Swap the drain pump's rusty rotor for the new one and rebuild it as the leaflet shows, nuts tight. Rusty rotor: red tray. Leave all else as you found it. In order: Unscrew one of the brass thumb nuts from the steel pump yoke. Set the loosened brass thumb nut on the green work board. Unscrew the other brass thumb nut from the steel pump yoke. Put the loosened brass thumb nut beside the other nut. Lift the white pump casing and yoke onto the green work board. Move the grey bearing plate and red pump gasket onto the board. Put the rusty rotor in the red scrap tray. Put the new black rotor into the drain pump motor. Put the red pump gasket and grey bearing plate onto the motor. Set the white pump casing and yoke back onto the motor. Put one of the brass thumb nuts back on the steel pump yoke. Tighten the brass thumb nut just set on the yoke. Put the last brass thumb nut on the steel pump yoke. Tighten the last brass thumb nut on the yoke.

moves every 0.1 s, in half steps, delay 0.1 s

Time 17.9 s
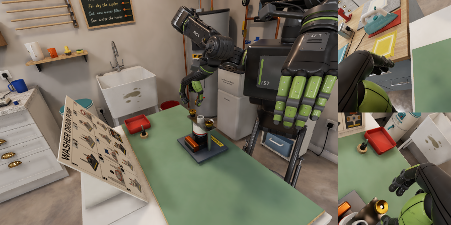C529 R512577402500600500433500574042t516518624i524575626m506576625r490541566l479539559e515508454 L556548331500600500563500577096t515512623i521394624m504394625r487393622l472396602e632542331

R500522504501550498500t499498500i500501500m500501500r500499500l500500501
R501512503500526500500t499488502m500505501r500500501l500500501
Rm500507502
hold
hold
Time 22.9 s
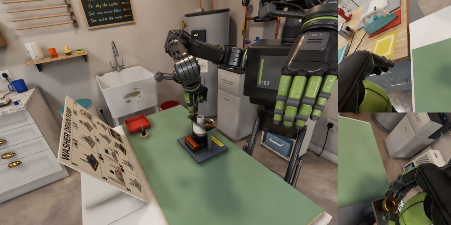C529 R513586402501600500529500596017t515527624i525560626m506558625r490543556l478542551e504528450 L556547331500600500563500577096t515512623i521394624m504394625r487393622l472396602e632542331

hold
hold
R502498501500500500500
hold
hold
hold
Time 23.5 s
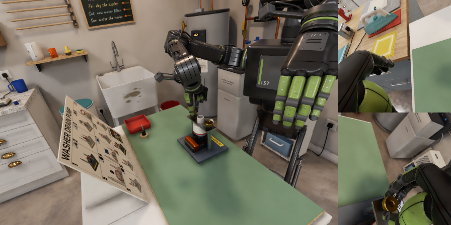C529 R513586402501600499528500596017t516527624i525560626m506558625r490543556l478542551e504528450 L555548331500600500563500577096t515512623i521394624m504394625r487393622l472396602e632542331

hold
R502498501500500500500
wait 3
R497498501502506501500t503512497i497491497m500496498
R495496502503516504500t500502500i499498500m500499500
R495496502501538503500t500498500i500502500m500502500
R496498503500560500500t501496500i501503500m500503500e493504517
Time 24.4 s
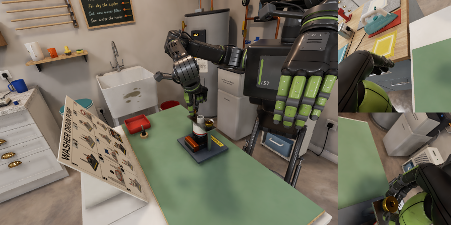C529 R513586402500600500535500594019t514526624i525561626m506559626r490543556l478542551e504528450 L556547331500600500563500577096t515512623i521394624m504394625r487393622l472396602e632542331

R496498503501588498500t502493500i500510499m500509499r500499501l500499501
R499496502501610498500t501495500m500509499r500500503l500498504e483506552
R501496503499620497500t500501500i499505499m500508499r500499504l500499503e475518575
R501496503499622497500i499500500m500502500r500497505l501498503e472534594
R503496504499624497500r500498505l501499504e475546605
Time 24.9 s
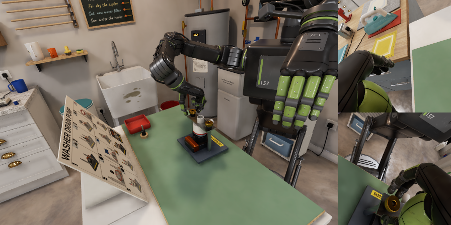C529 R512586402499600500595501530034t516522624i524570625m506571625r490542559l478540554e500530462 L555548331500600500563500577096t515512623i521394624m504394625r487393622l472396602e632542331

R503496504499622497500r500499505l501499504
R502496501499622497500t500501500m500499500
R504494500499620497500r500500502
R504494500497612496500l500500501e518502589
R504496500497600496500
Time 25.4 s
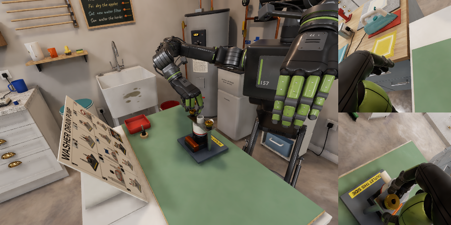C529 R512586403499600501569501428030t516524624i524570626m506570625r490540565l479539559e498538490 L555547331500600500563500577096t515512623i521394624m504394625r487393622l472396602e632542331

R504496500499590497500
R506498501499582497500
R507498499498578499500
R506498501500578500500e504492505
R504496500501580498500e496500486
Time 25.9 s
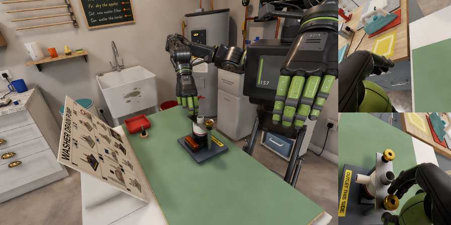C529 R512586403500600500497500400030t516524624i524570626m506570625r490540566l479539559e502536502 L555548331500600500563500577096t515512623i521394624m504394625r487393622l472396602e632542331

R503498499501582498500e487504468
R503500499501588498500e484492449
R503500499501596498500
R503498499501604498500
R503498499503612499500e511430386
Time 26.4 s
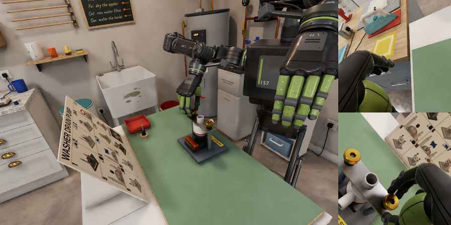C529 R512586403501600500424500435030t516524624i524570626m506570625r490540566l479539559e499534492 L555547331500600500563500577096t515512623i521394624m504394625r487393622l472396602e632542331

R503500499503620499500
R503500499503622499500e524452379
R504500502504622497500e534458391
R503498504504622497500e541460406
R504498502503622499500e545460420
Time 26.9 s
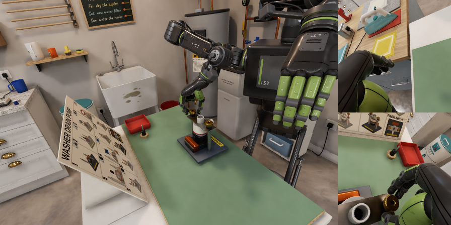C529 R512586402500600500412500547030t516524624i524570626m506570625r490540566l479539559e507517459 L555548331500600500563500577096t515512623i521394624m504394625r487393622l472396602e632542331

R502498501501622498500e540472433
R502496501501610498500e541472449
R502496501501566498500
R502496501500522500500e511490488
hold
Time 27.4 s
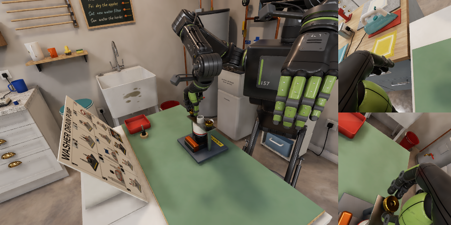C529 R512586402500600501468499595030t516524624i524570626m506570625r490540566l479539559e515511448 L556548331500600500563500577096t515512623i521394624m504394625r487393622l472396602e632542331

R501498503
Rt499505500i500494500m500496500
R502500501500498500500
R502498501500496500500t499500500i500494500m500496500
R501498503500494500500t500499500i500494500m500496501
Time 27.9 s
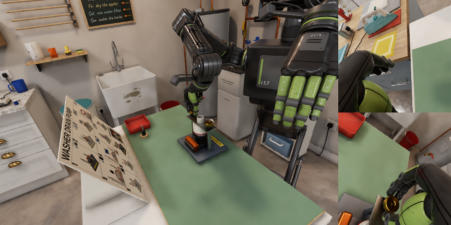C529 R512586402500600500467500594024t515526625i524564626m506566625r490540566l479539559e515511448 L556548331500600500563500577096t515512623i521394624m504394625r487393622l472396602e632542331

R501498503500492500500i500494500m500496501
R502498501500492500500i500498500m500495500
R502498501500488500500m500494499
R502498501499470502500m500494500
R502498501499446502500t500505499i499495499m500499499
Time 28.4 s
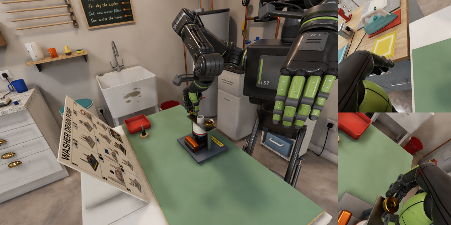C529 R512586403500600501458499591021t515524625i524562626m506560626r490540566l479539559e515511448 L555548331500600500563500577096t515512623i521394624m504394625r487393622l472396602e632542331

R502498501497414501500t501511498i499492498m500497498r500500499l500501499
R503498499497392501500t501515497i498490497m500495497r500500497l501500497e490492556
R504496500499382502500t501515496i498489496m500494497l501500497
R504496500499378502500r500500497l501501497e462526591
R504496500499378502500t501513496i498488496r500500497l501500497
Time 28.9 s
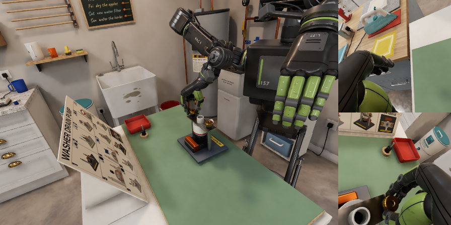C529 R512586403500600500403500524017t515528624i524562626m506559625r490540563l479539557e512509461 L555548331500600500563500577096t515512623i521394624m504394625r487393622l472396602e632542331

R506494501499380502500t501512497m500493497l500500498
R506494501498382504500r500500497l500500498
R508494502496388503500
R508492502497398501500r500501497l500501498
R507492504499404502500e495562572
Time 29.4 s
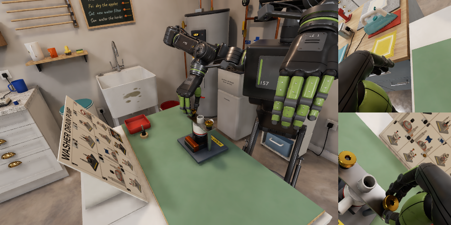C529 R511587402500600501431500427017t515529624i525563627m507560626r490540559l479540553e502526490 L555548331500600500563500577096t515512623i521394624m504394625r487393622l472396602e632542331

R507492504497410501500e499550552
R507492504497412501500t501510497r499501499l500501499e495550534
R504492505497414501500e490552510
R504492505499414502500e484550491
R503492506500410500500t502510497i497486495m499491496r500501499l500501499e480546473
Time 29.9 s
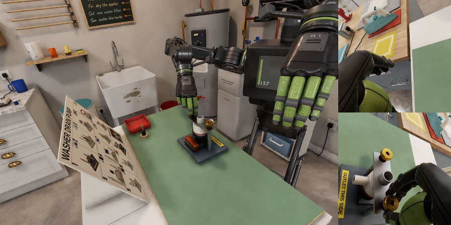C529 R512587402499600500507501400017t515529624i525563627m507561626r490542557l478541551e500540502 L555548331500600500563500577096t515512623i521394624m504394625r487393622l472396602e632542331

R502492505500408500500e478542456
R502494505500400500500e478528436
R502494505502392501500
R501494507502384501500
R501494507503380499500e491494395
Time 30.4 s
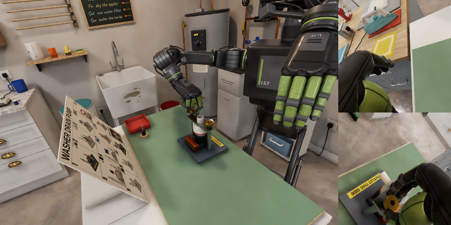C529 R512587402498600500584501446017t515530624i524564627m506561626r490542556l478542551e495549489 L556548331500600500563500577096t515512623i521394624m504394625r487393622l472396602e632542331

R501496507503378499500e499484388
R501496507502378501500
R500496509502388501500e511490404
R498496508504400502500e517472425
R497496505503406504500e529430438
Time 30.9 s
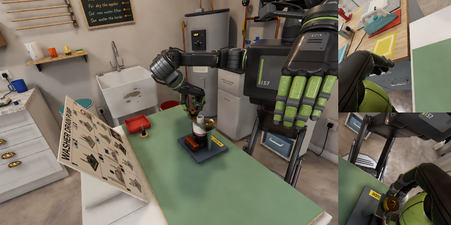C529 R513586402500600499588500548017t513528624i524561626m506560625r490542556l478542551e495547463 L556548331500600500563500577096t515512623i521394624m504394625r487393622l472396602e632542331

R498496504501398503500t505512497r500501500e542402443
R497496505501394503500e546406452
R497496505504430502500e529448470
Rt503513497m500495497
R496496503502496501500
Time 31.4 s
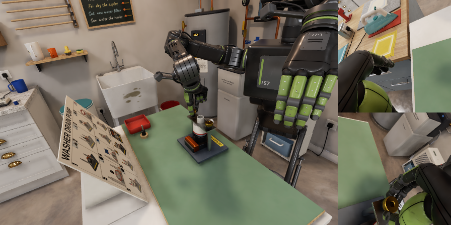C529 R513586402500600500530500595017t515527624i524561626m506558625r490543556l478542551e503528450 L556547331500600500563500577096t515512623i521394624m504394625r487393622l472396602e632542331

hold
R501498503500500500500
hold
hold
hold
R502498501500500500500
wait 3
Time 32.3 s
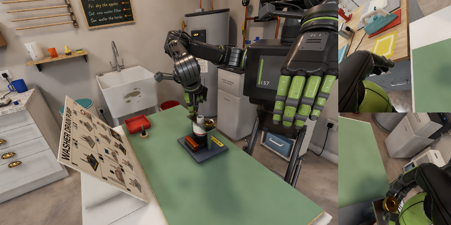C529 R513586402501600500529500596017t515527624i524561626m506559624r490543556l478542551e504528450 L555548331500600500563500577096t515512623i521394624m504394625r487393622l472396602e632542331

Rt502513497i499489497m500496499
R499496502500504500500t501506499i499495499m500498500
R496496503502514501500t500499500i499500500m500500499
R496496503502534501500t500497500i499502499m500502499
R496496503500558500500t501496500i500504499m500504499e493504517
R499498502498588499500t501495500i500509499m500508500r500498502l500499502
R501496503498610499500t501497500i500507500m500508500r500497504l500499503e483504552
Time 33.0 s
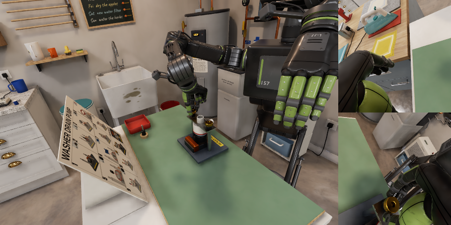C529 R512586402500600500551500586024t514524624i523563625m506563625r490543556l478542551e503529452 L556548331500600500563500577096t515512623i521394624m504394625r487393622l472396602e632542331

R501496503501620498500t500501500i500503500r500498507l501498506
R504496502499622497500m500501500l501499503e474532591
R504496502499620497500r500500503l500500502
R501496503499620497500t500501500r500500502l500500502e487538609
R502494501499622497500r500500502
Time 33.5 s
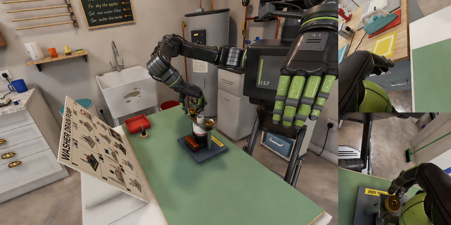C529 R512586402499600501600501497031t515523624i524569625m506570625r490540563l478540556e497534473 L555548331500600500563500577096t515512623i521394624m504394625r487393622l472396602e632542331

R504496502497620496500r500500502
R504496500496610498500r500500502l500500501e516506588
R506496501498598499500l500500501
R507496499498590499500
R505498498499584497500e515490535
